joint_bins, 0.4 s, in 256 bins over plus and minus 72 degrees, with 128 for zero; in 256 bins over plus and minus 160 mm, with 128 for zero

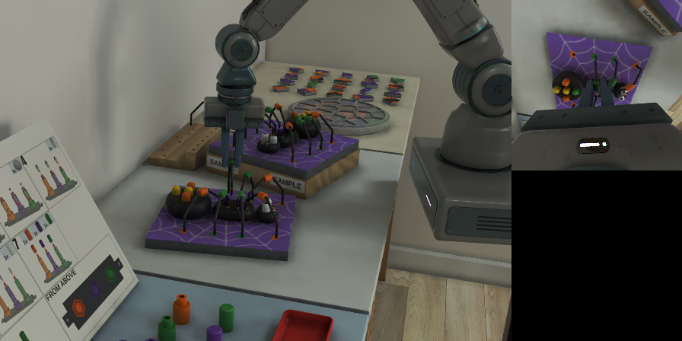R joints -8 33 7 104 -6 43 99, 555 114 915, 1 0 -100, -99 -16 -1, 12. Torso joints 520. Base. Camera 465 1450 1419, 3 -93 -36, -100 -5 5

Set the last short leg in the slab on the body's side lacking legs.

128 129 128 128 128 128 128 1 128 128 128 128
